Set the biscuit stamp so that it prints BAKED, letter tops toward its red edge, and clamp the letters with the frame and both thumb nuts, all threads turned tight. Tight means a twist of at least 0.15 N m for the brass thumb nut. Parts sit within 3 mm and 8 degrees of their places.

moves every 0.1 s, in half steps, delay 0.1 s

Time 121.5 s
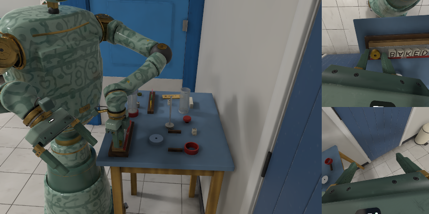C531 R450620376572564473464500407110e340593377 L460672457500600500529500596034e500597514

L500500500500500500500
hold
L500500500500508500500
L500500500500548500500
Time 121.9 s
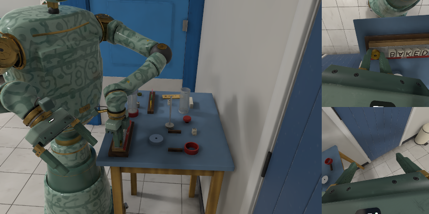C531 R450620376572564473464500407110e340593377 L460672457500600500530500596022e500597514

L500500500500592500500e499520508
L500500500502618500500
L500500500502622500500
L500500500502624500500
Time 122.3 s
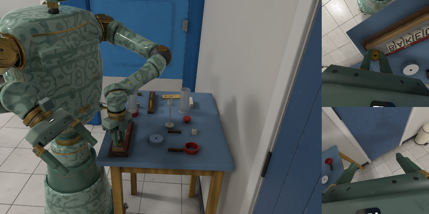C531 R450620376572564473464500407110e340593377 L460672457500600500582500557022e500601515

L500500500502622500500
L500500500502622498500
L500500500500620498500e495520505
L500500500500622500500
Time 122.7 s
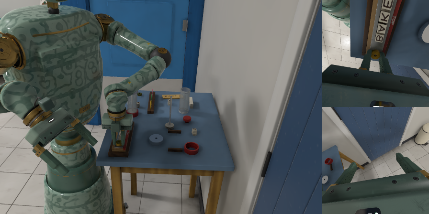C531 R450620376572564473464500407110e340593377 L460672457500600500599500485022e500603516

L500500500502622500500
L500500500500622498500
L500500500500624498500
L500500500500622500500e493520505
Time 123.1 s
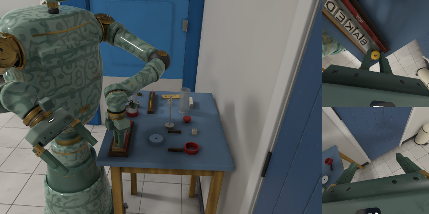C531 R450620376572564473464500407110e340593377 L460672457500600500542500409022e499607518

L500500500500622500500
L498500500500622498500
L498500500502622498500
L498500500502622500500e494518503
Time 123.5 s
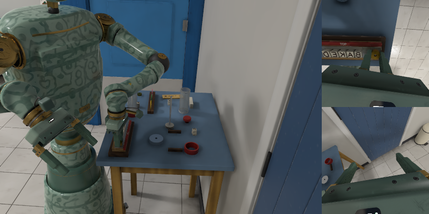C531 R450620376572564473464500407110e340592377 L460672457500600500468500405022e498609519

L500500500502624500500
L500500500500622500500
L500500500500622500500
L498500500500622498500
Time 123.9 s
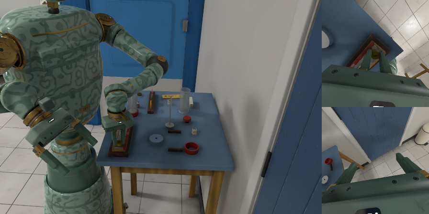C531 R450620376572564473464500407110e340593377 L460672457500600500407500464022e497613519

L498500500500622498500e492518503
L500500500502622498500
L500500500502616500500
L500500500502572500500
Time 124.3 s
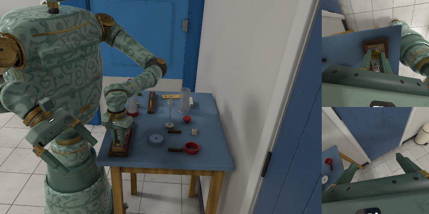C531 R450620376572564473464500407110e340593377 L460672457500600500418500557022e496616520

L500500500500530500500
hold
hold
L498500500500500500512
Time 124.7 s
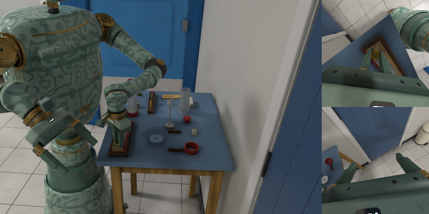C531 R450620376572564473464500407110e340592377 L460672457500600500433500575022e496616520

hold
hold
L500498500
L500498500500492500500
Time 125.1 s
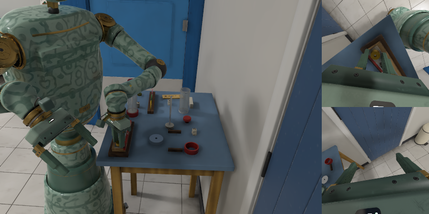C531 R450620376572564473464500407110e340593377 L460672457500600500433500575034e495616520

L500498500500452500500
L500500502498410500500e502494498
L500500502498388500500
L500500502498382500500
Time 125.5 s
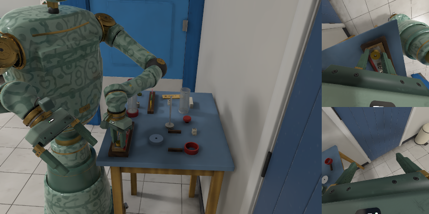C531 R450620376572564473464500407110e340592377 L460672457500600500413500550034e496615520

L500498500500382500500
L500498500500380500500
L500500500500380500500e504490497
L500500500498382500500
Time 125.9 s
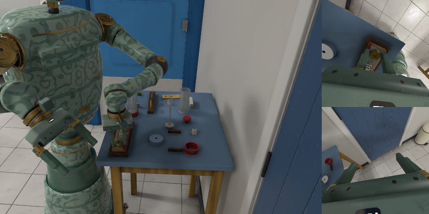C531 R450620376572564473464500407110e340592377 L460672457500600500405500468034e497612519

L500500502498382500500
L500498502498382500500
L498498500500382500500
L498500500500380502500
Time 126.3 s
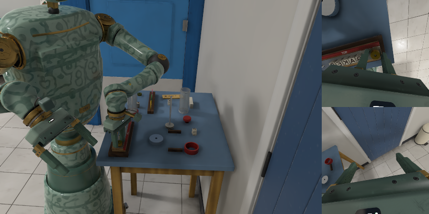C531 R450620376572564473464500407110e340593377 L460672457500600499461500408034e498610519

L500500500500380500500
L500500502498382500500e502490498
L500498500498382500500
L500498502498382502500
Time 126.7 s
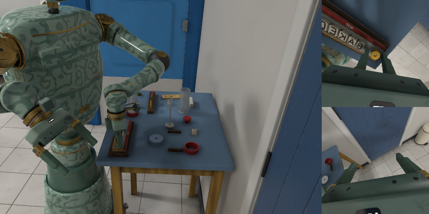C531 R450620376572564473464500407110e340593377 L460672457501600500543500410034e499606517

L500498502500384500500
L500500500500382500500
L500500500500382500500
L500500500498380502500e502490498
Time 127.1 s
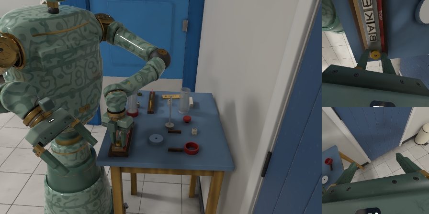C531 R450620376572564473464500407110e340592377 L460672457501600500596500472034e499603516

L500498500498382500500
L500500502498384500500
L500498502500384500500
L498498500498380502500
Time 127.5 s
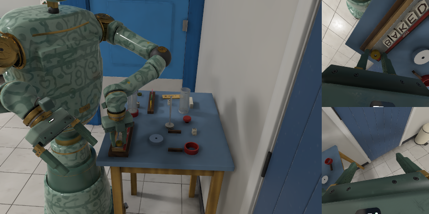C531 R450620376572564473464500407110e340592377 L460672457501600500578500562034e500599515

L500500500498382500500
L500500500498388500500e501490494
L500498502500430500500
L500498502500472502500
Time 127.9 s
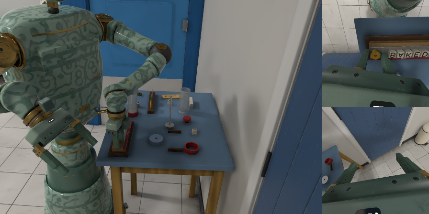C531 R450620376572564473464500407110e340593377 L460672457501600500517500598034e500597514

hold
L498500500500500500500
hold
hold
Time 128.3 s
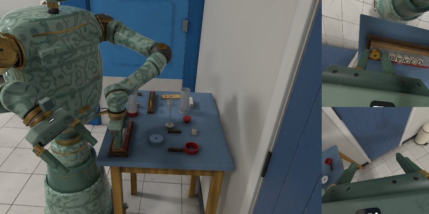C531 R450620376572564473464500407110e340593377 L460672457500600500505500600034e500597514

L500500502500500500466
hold
hold
L500498500
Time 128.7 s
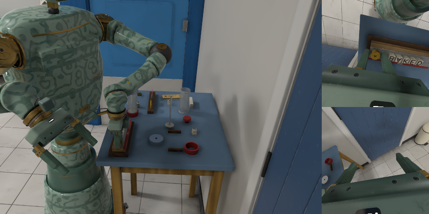C531 R450620376572564473464500407110e340593377 L460672457500600500505500600034e500597514

hold
hold
L500498500500508500500
L500498500500548500500
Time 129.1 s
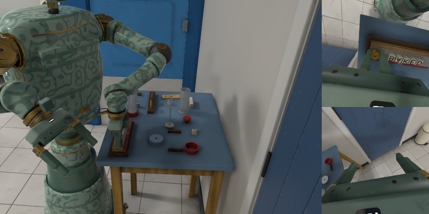C531 R450620376572564473464500407110e340593377 L460672457500600500505500600022e500597514

L500498500500590500500
L500498500500614500500
L500498500502618500500e497520506
L500498500502618498500
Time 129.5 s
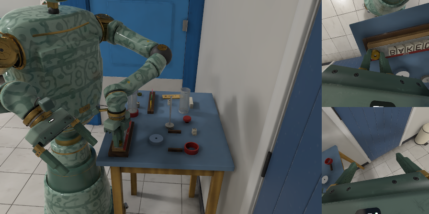C531 R450620376572564473464500407110e340593377 L460672457500600500555500584022e500599515

L500498500500618500500
L500498500500618500500
L500498500500620498500
L500498500502618498500
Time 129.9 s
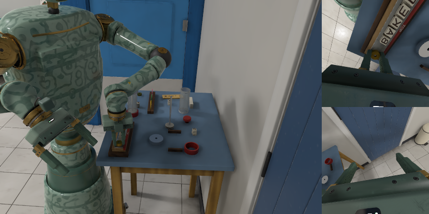C531 R450620376572564473464500407110e340593377 L460672457500600500599500515022e500602516

L500498500502618498500e496518503
L500498500502618500500
L498498500500620500500
L498498500500618500500
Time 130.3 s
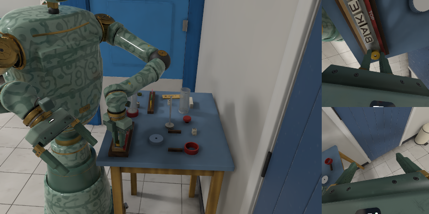C531 R450620376572564473464500407110e340593377 L460672457500600500576500435022e499606517

L498498500500618500500
L498498500500618500500
L498498500500618500500e494518503
L498498500502618500500
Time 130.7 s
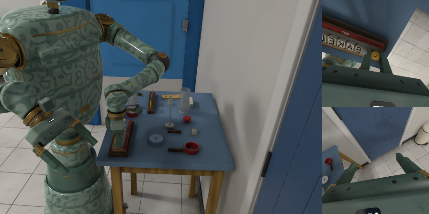C531 R450620376572564473464500407110e340593377 L460672457500600500502500400022e499608518

L500498500502618498500
L500498500500618498500
L500498500500618500500
L500498500502620500500e493518505
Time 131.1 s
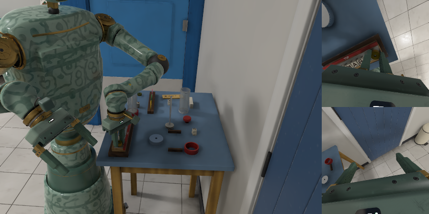C531 R450620376572564473464500407110e340593377 L460672457500600500427500432022e498611519

L500498500502618500500
L498498500500616498500
L498498500500618498500
L500498500500618500500
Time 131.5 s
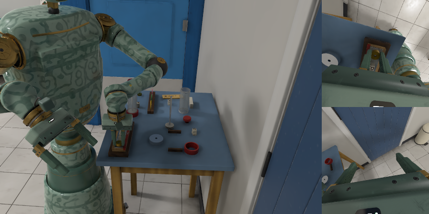C531 R450620376572564473464500407110e340593377 L460672457500600500400500509022e496614520

L500500500502612500500
L500500500500570500500
L500498500500528498500
hold
